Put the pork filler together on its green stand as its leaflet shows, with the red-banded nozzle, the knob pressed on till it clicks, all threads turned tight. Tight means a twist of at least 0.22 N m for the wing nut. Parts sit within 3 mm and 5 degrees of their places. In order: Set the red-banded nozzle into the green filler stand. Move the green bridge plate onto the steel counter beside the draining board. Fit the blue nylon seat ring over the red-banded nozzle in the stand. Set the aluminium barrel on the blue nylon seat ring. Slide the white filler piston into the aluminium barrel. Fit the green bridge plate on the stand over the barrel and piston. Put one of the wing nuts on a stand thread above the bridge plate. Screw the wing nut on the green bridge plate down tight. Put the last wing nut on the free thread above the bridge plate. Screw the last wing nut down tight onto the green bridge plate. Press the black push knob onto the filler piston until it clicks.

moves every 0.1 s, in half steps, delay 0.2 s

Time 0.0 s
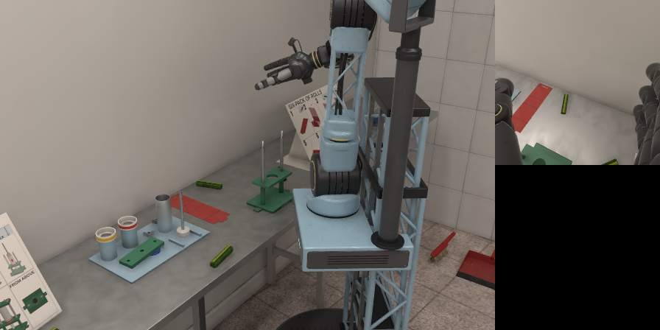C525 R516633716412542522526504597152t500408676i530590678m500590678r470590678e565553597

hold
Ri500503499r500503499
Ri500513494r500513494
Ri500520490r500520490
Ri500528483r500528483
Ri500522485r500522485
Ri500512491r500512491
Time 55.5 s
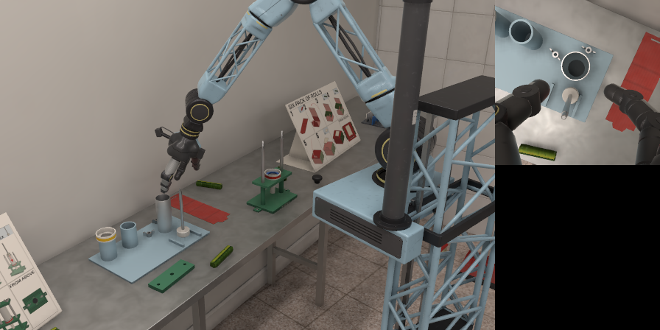C525 R437692634464593511531500595068t500453675i530625657m500544678r470623659e538539616

R502500500
hold
R500502500
R493516503
R483534505
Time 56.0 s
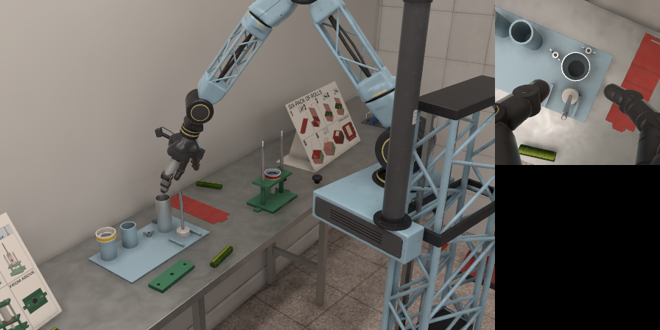C525 R437692634464593511530500595068t500453675i530625657m500544678r470623659e537539615

R476548506
R476550506
R480544506
R485540503
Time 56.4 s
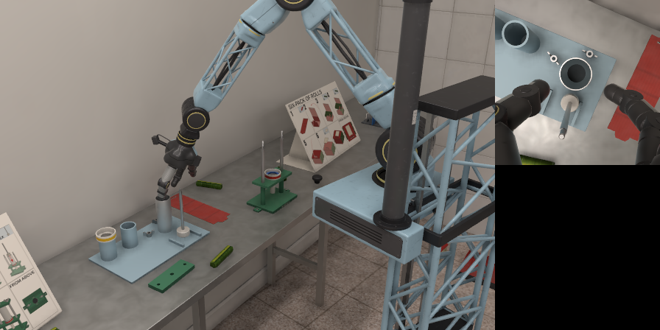C525 R433699635464593511530500595068t500453675i530625657m500544678r470623659e532544616

R485536503
R487532504
R493522503
R498508502
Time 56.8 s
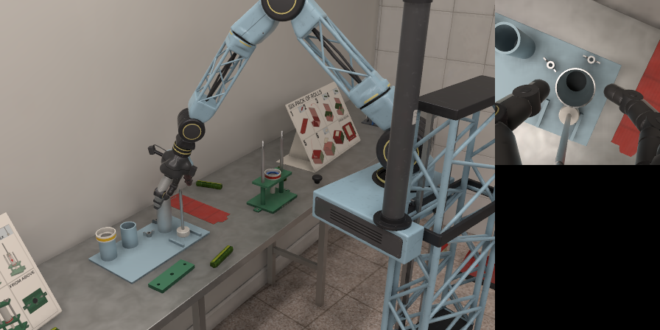C525 R430708636464593511530500595068t500453675i530625657m500544678r470623659e524550616

hold
hold
R498500500t500501500m500499500r500502498
Rt500504500m500496500
R498498500t500505500m500495500
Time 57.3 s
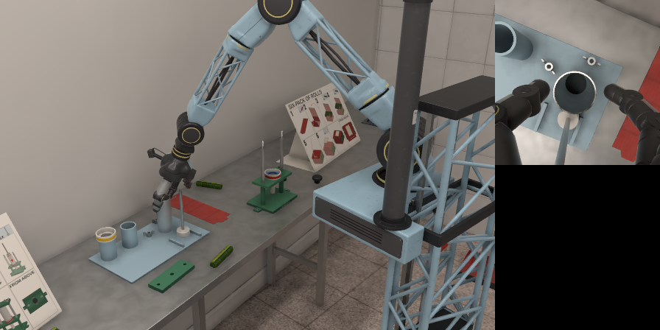C525 R429710636464593511530500595068t500453675i530625657m500544678r470623659e522552616

Rm500495500
Rt500505500m500495500
R500500500t500504500m500495500
Rt500504500m500495500
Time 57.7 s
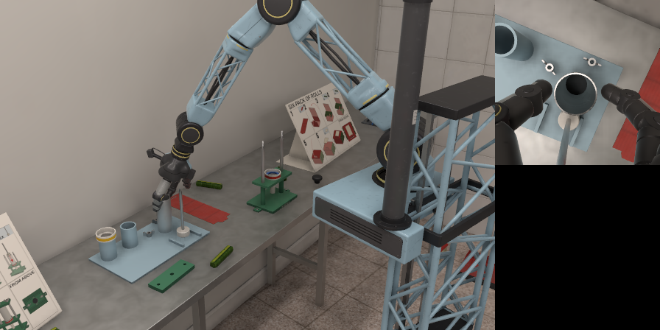C525 R429710636464593511530500595060t500457675i530625657m500540678r470622659e522552616

Rt500504500m500495500
Rt500504500m500496500
Rt500504500m500496500
Rt500499500m500496500
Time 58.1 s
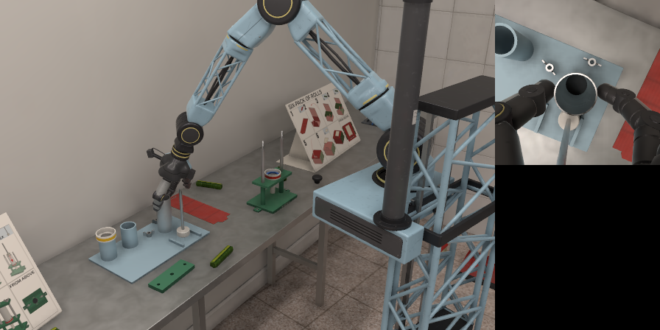C525 R429710636464593511530500595050t500461675i530625657m500534678r470622659e522552616

Rt500504500i500498502m500493499r500501499
Rt500509498i500493506m500486496r500498502
Rt500514497i500493506m500481494r500494505
Ri500492506m500481494r500492506
Rt500515497i500492506m500480494r500492506
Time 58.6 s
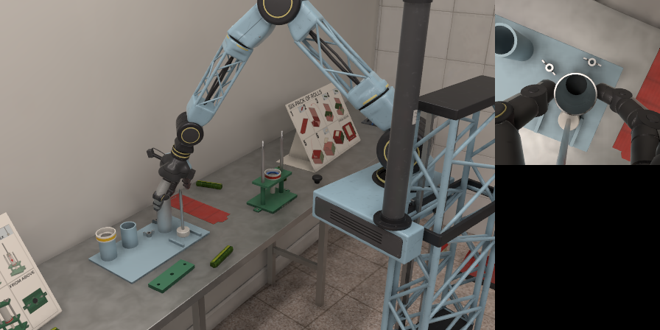C525 R429710636464593511530500595044t500463676i530621660m500531678r470620661e522552616

Ri500492506r500494504
R500486500i500492505r500498501
R500462500i500492505
R502430500i500492505m500479494r500503498
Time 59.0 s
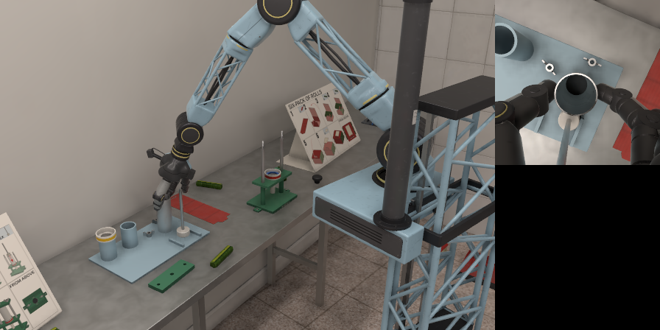C525 R429710636464593511530500595043t500464676i530612667m500531678r470607671e522552616

R502400500i500492505e561454510
R504382501500500498500i500492504r500504497e573448510
R509372504500502498500e580446506
R513368507
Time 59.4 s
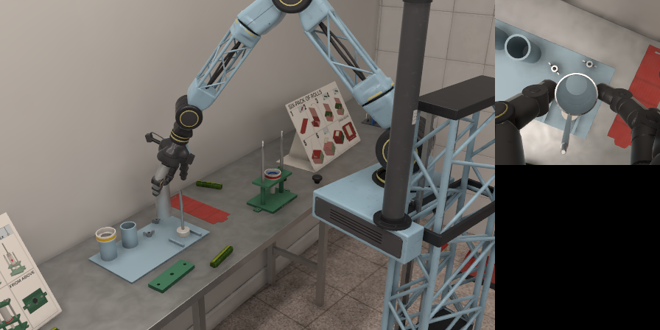C525 R429694636464593512531500595043t500464676i530602673m500531678r470605672e530545617

R519366508500504500500i500496501
R526372511498506500500
R534380515498508500500
R552398527500514500500
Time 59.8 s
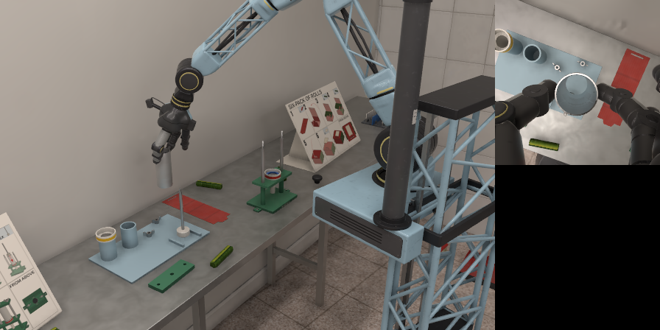C525 R432666638464593513533499594043t500464676i530595676m500531678r470602674e547534615

R576422540500524500500
R596442550498534500500
R607452556496540499500
R611456557494544501500
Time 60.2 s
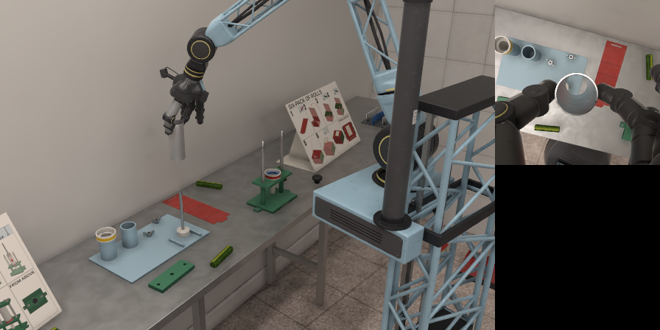C525 R445646644466592518546500589043t500464676i530594676m500531678r470602674e564524608

R611456557494548501500
R613458557494552501500
R611458557494554501500
R611458557496554497500
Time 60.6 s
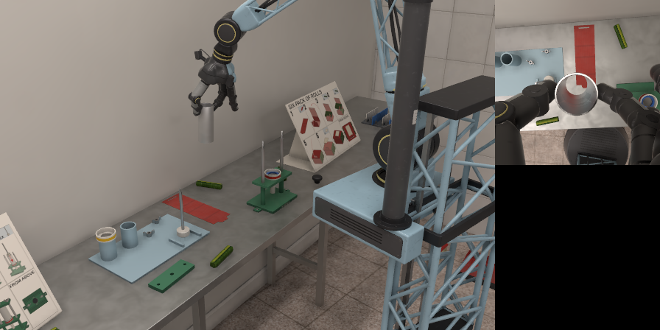C525 R469636656471593524573505569043t500464676i530594676m500531678r470602674e580518597

R611458559499554496500
R611462559501552494500
R611472559504552491500
R603498555504546491500
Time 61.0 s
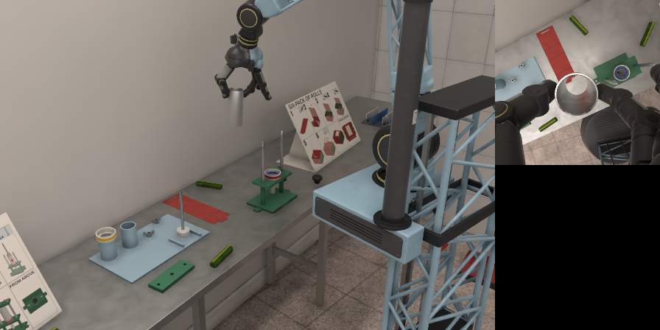C525 R493627668482593531593506535043t500464676i530594676m500531678r470602674e592516588

R586532548504534493500
R566568538503524495500
R548600526503516495500
R531622518501510496500
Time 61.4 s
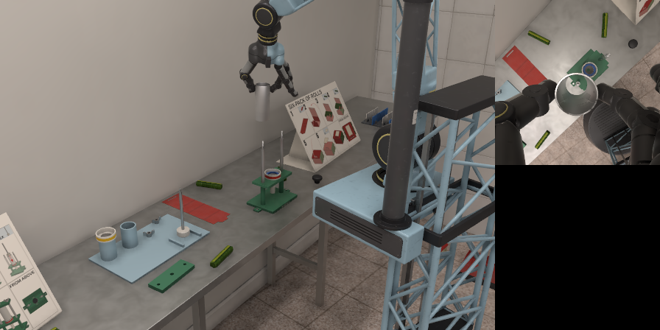C525 R513629678496593537600502507043t500465676i530594676m500531678r470602674e597515585

R522630513500506498500
R519618508
R511596504
R506578501
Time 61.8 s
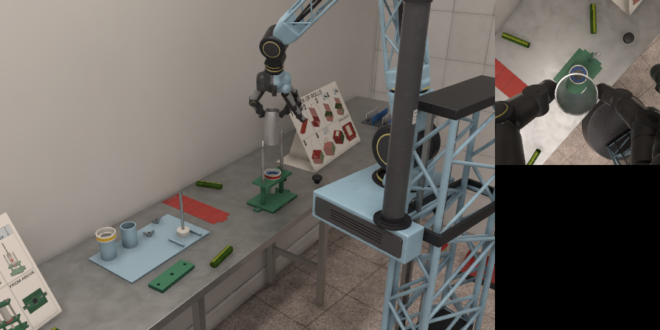C525 R520655682500593537600499500043t500464676i530594676m500531678r470602674e589517595

R502562500
R502544500500502500500
R500530500
R500524498
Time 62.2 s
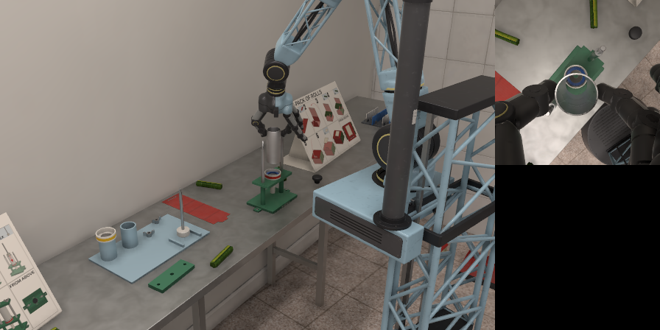C525 R521671682501593537600499500043t500464676i530594676m500531678r470602674e580519604

R498516498
R500504500
hold
hold
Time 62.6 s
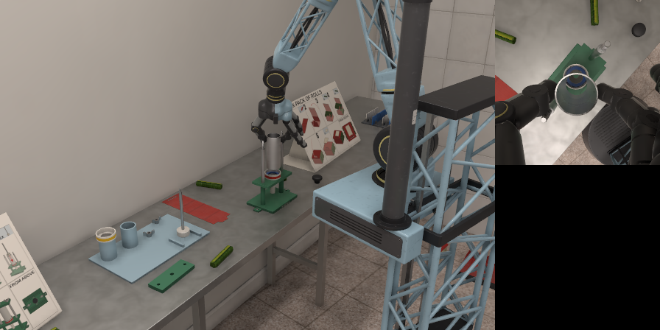C525 R521675682501593537600499500043t500464676i530594676m500531678r470602674e574521605

hold
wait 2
R500502502
R499506504
R499508506
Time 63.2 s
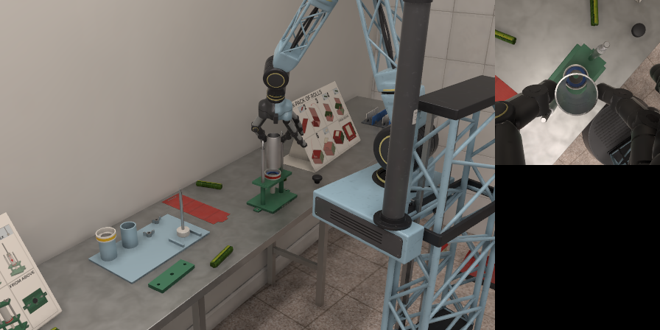C525 R521675682501593537600499500043t500464676i530594676m500531678r470602674e574521605

R499508506
R501508506
R501508506
R499506506500500502500
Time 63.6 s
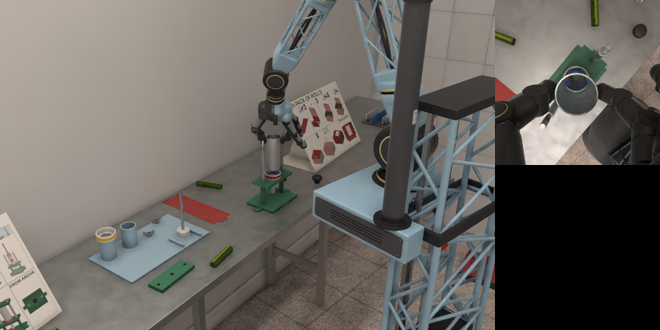C525 R521677683501593537600499500043t500464676i530594676m500531678r470602674e572522606

R499506506
R499506506
R499508506
R500508502e479504492
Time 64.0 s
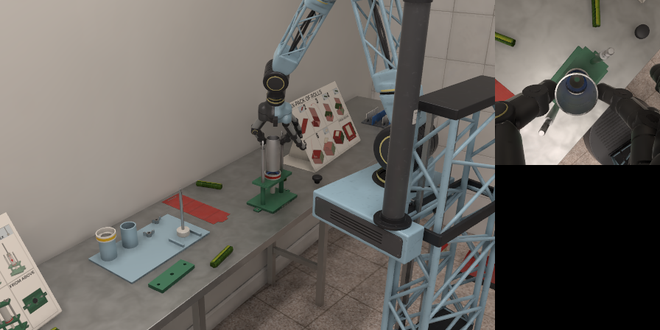C525 R521678685500593537600500500043t500464676i530594676m500531678r470602674e570522607

R502510500e478504487
R498510498e481504492
R502510500e484504497
R500508500e484504497
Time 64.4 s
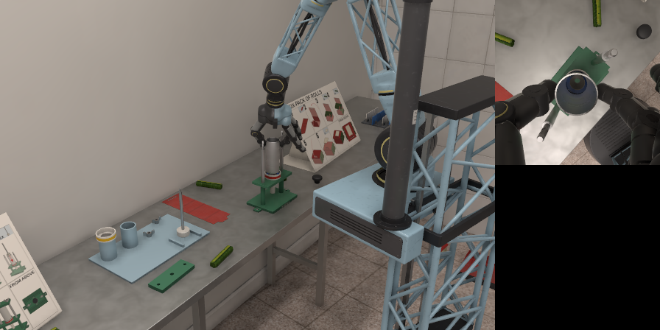C525 R521680685500593537600500500043t500464676i530594676m500531678r470602674e567523607

R500510500e484506497
R500510500e484506497
R500510500e484506497
R500508500e484504497
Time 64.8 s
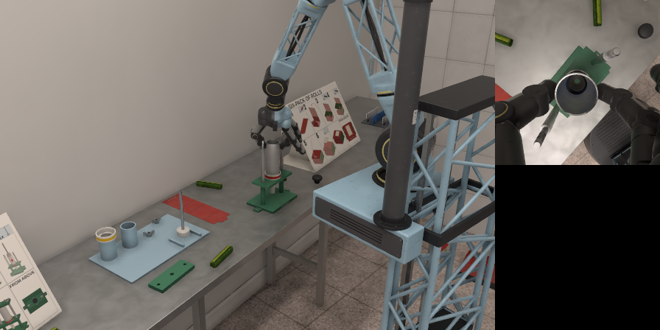C525 R521682685500593537600500500043t500464676i530594676m500531678r470602674e563524606

R500510500e484506497
R502498500e502500500
hold
hold
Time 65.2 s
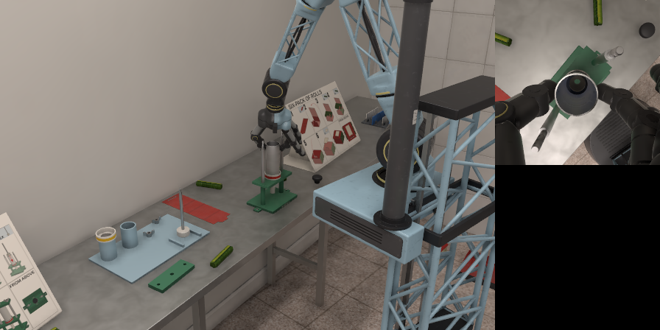C525 R521684685500593537600500500043t500464676i530594676m500531678r470602674e560525605

hold
hold
R500500500
Rt500510498m500484496r500505497
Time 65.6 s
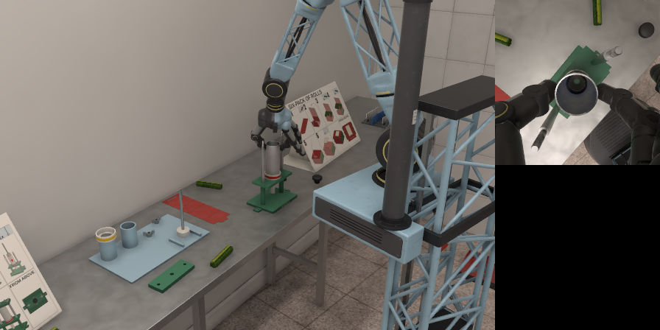C525 R521684685500593537600500500043t500464676i530594676m500531678r470602674e561525606

R500502500t500503499m500494499r500502499
Rt500499500m500501500r500501500
Re492502490
R500500500t500499500m500501500
Rr500498501
